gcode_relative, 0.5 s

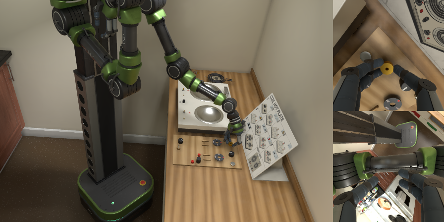R 303 -214 1598, -47 -1 -88, 88 0 -47, 40, tips 0 -29 145, 12 28 146, -12 28 146. L 643 366 899, 0 0 -100, 100 -8 0, 19, tips 0 17 145, 12 -18 146, -12 -18 147. Base. Camera 1213 -782 2049, -54 57 -62, 69 73 6

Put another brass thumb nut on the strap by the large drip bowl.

T1 G91 G1 X0.0 Y0.0 Z0.0 A0.0 B0.0 C0.0 S40.2
T2 G91 G1 X-63.1 Y69.7 Z83.1 A-0.4 B0.2 C10.4 S3.6
T2 M100 (thumb) 0.0 -1.5 -1.0
T2 M100 (index) 0.0 1.4 -0.7
T2 M100 (middle) 0.0 2.2 -0.8
